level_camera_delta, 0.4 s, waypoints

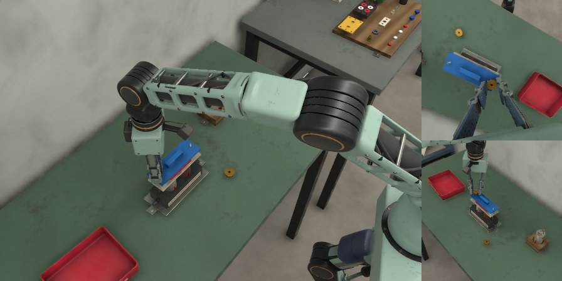R -125 832 562, 0 100 0, 4 0 -100, 25. Base. Camera 1841, 0 79 62, 100 -1 0

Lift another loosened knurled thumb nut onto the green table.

R501500500500395500492 B500500500
